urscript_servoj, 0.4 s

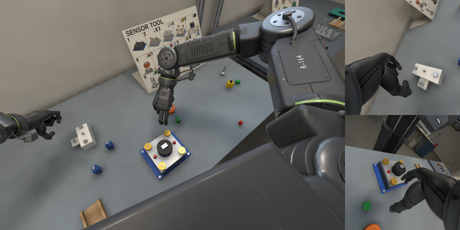R joints 96 41 -116 99 132 -68 -100, 408 -127 114, -1 1 -100, -78 63 1, 71, tips 12 -3 104, 20 81 105, 5 80 105, -8 33 55, -18 33 49. L joints 106 70 -125 118 62 -38 39, 491 257 132, 0 0 -100, -92 40 0, 20, tips 14 -17 90, 14 -62 92, 5 -36 62, -8 -34 55, -18 -32 50. Torso joints 749. Base. Head -23 57. Camera 118 -27 586, 50 -21 -84, -39 -92 0
servoj([1.6790, 0.7077, -2.0320, 1.7273, 2.3052, -1.1952, -1.7422]) # right
rq_move(31) # right
set_thumb([0.012, -0.003, 0.104]) # right
set_index([0.020, 0.081, 0.105]) # right
set_middle([0.005, 0.080, 0.105]) # right
set_ring([-0.008, 0.033, 0.055]) # right
set_little([-0.018, 0.033, 0.049]) # right
servoj([1.8572, 1.2144, -2.1785, 2.0636, 1.0831, -0.6626, 0.6742]) # left
rq_move(193) # left
set_thumb([0.014, -0.017, 0.090]) # left
set_index([0.014, -0.062, 0.092]) # left
set_middle([0.005, -0.036, 0.062]) # left
set_ring([-0.008, -0.034, 0.055]) # left
set_little([-0.018, -0.032, 0.050]) # left
set_torso([0.749])
set_base([0.000, 0.000, 0.0000])
set_head([-0.3987, 0.9983])

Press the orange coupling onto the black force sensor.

servoj([1.5561, 0.7264, -1.9946, 1.4195, 2.3457, -1.1056, -1.6730]) # right
rq_move(30) # right
set_middle([0.005, 0.081, 0.105]) # right
set_ring([-0.008, 0.034, 0.054]) # right
set_little([-0.018, 0.033, 0.050]) # right
rq_move(191) # left
set_thumb([0.014, -0.016, 0.091]) # left
set_index([0.015, -0.062, 0.091]) # left
set_ring([-0.009, -0.034, 0.055]) # left
set_little([-0.017, -0.032, 0.049]) # left
set_base([0.000, 0.000, -0.0003])
